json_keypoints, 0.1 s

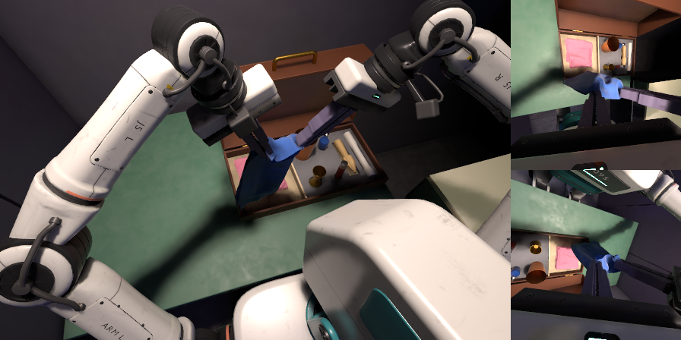R 375 -31 1182, 7 55 -83, -12 83 54, 2. L 370 52 1179, 6 -36 -93, 17 -92 36, 3. Base. Camera 80 128 1584, 52 -10 -85, -21 -98 -1
{"right": {"points": [367.5, -97.1, 1281.6, 376.8, -40.5, 1175.6, 374.2, -22.1, 1187.5]}, "left": {"points": [362.6, 95.5, 1291.0, 372.1, 41.8, 1183.5, 368.1, 63.2, 1175.0]}, "base": [0.0, 0.0, 0.000]}

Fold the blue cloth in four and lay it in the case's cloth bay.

{"right": {"points": [367.5, -97.2, 1281.6, 376.7, -39.7, 1176.2, 374.3, -23.0, 1187.0]}, "left": {"points": [362.5, 95.5, 1291.1, 371.8, 43.3, 1182.9, 368.4, 61.7, 1175.7]}}
